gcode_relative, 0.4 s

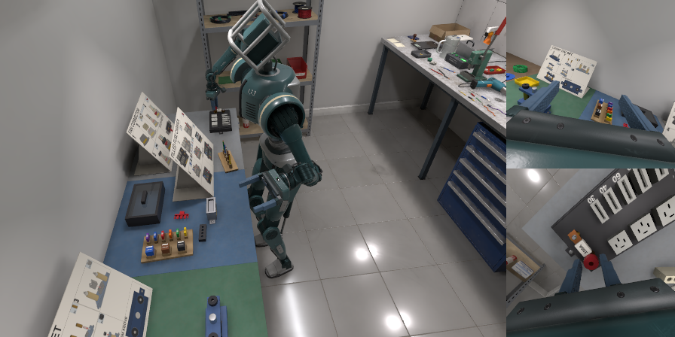R 181 -572 77, 0 0 -100, 58 82 -1, 34. L 272 482 311, 99 11 -7, 11 -99 5, 110. Base. Camera 451 1157 1029, -21 -73 -65, -95 31 -4

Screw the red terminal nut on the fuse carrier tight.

T1 G91 G1 X0.4 Y0.2 Z-0.1 A0.0 B0.0 C0.4 S18.6
